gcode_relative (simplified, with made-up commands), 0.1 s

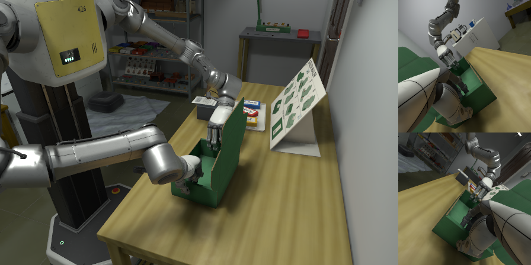R 580 -95 822, 8 17 -98, -6 98 16, 29, tips 15 28 133, 25 74 135, 6 72 134, -11 45 65. L 569 139 823, 10 -16 -98, -3 99 -17, 28, tips 15 -28 133, 26 -73 135, 4 -73 136, -11 -44 66. Base. Camera 875 -633 1403, -37 76 -54, 90 44 0

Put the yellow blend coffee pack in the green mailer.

T1 G91 G1 X1.2 Y-0.3 Z13.6 A-1.1 B1.6 C0.0 S31.0
T1 M100 (thumb) 0.3 0.8 1.0
T1 M100 (ring) 0.0 -0.8 1.8
T2 G91 G1 X0.8 Y0.5 Z13.8 A1.0 B1.5 C0.3 S47.6
T2 M100 (thumb) -0.7 2.9 -0.3
T2 M100 (index) 0.0 -3.6 -0.3
T2 M100 (middle) 1.1 -3.5 0.0
T2 M100 (ring) 0.0 -0.3 1.2
